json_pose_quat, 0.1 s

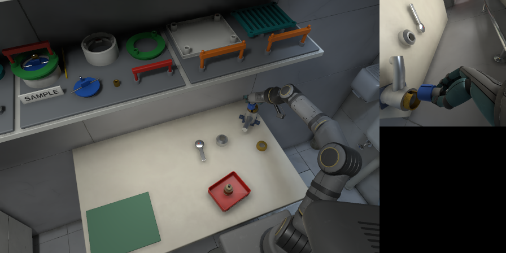R 616 -153 167, 51 -26 -82, 46 89 1, 17, tips 13 21 105, 18 51 106, 4 52 105. Base. Camera -10 374 1053, 54 -21 -81, -34 -94 1
{"arm": {"position": [0.616, -0.153, 0.167], "rotation": [0.291, 0.228, 0.927, -0.068], "gripper": 0.017, "thumb": [0.013, 0.021, 0.105], "index": [0.018, 0.051, 0.106], "middle": [0.004, 0.052, 0.105]}, "base": [0.000, 0.000, 0.000]}

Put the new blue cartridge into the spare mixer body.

{"arm": {"position": [0.623, -0.177, 0.166], "rotation": [0.292, 0.230, 0.926, -0.070], "gripper": 0.003, "thumb": [0.015, 0.038, 0.101], "index": [0.017, 0.038, 0.101], "middle": [0.003, 0.049, 0.104]}}
